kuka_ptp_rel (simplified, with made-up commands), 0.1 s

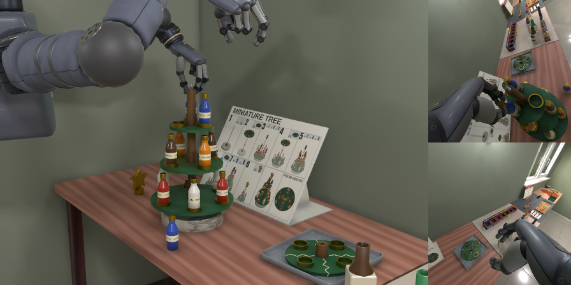R joints 106 72 -64 120 -104 103 -86, 476 -337 1334, 31 29 -90, 69 -72 0, 43, tips 14 18 124, 24 75 125, 6 76 126, -10 40 66, -22 39 60. L joints 63 37 -43 113 66 -90 18, 518 112 1157, 0 0 -100, -75 66 0, 10, tips 15 -34 125, 23 -59 125, 6 -58 125, -10 -43 56, -22 -41 51. Torso joints 788. Base. Camera 34 -1324 1409, 35 90 -26, 93 -36 0

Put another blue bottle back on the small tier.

R: GRIP(42.6)
L: PTP_REL {A1 0.07, A2 -0.10, A3 -0.04, A4 -0.15, A5 -0.03, A6 0.00, A7 -0.05}
L: GRIP(10.8)
L: SET_thumb({thumb_x -1.1, thumb_y 1.3, thumb_z 0.1})
L: SET_index({index_x 0.2, index_y -3.0, index_z 0.0})
L: SET_middle({middle_x 0.0, middle_y -2.1, middle_z 0.1})
